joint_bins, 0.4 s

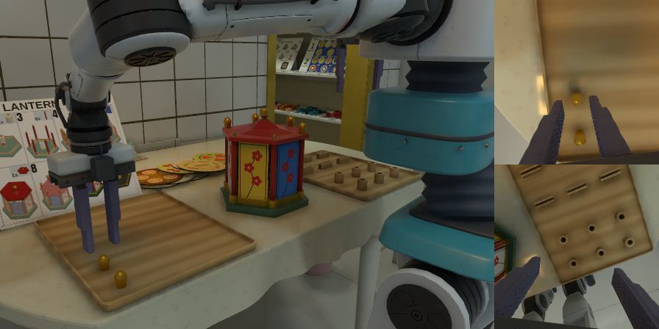R joints 118 67 -104 121 -75 95 -92, 368 -289 289, 0 0 -100, -56 -83 0, 100. L joints 71 75 -91 91 85 -71 16, 419 475 64, 0 0 -100, 0 -100 0, 36. Torso joints 392. Base. Camera -203 745 391, 67 -69 -28, -71 -70 1

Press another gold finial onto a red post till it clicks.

128 128 128 128 128 128 128 198 113 119 124 116 125 146 126 71 128 128 128 128
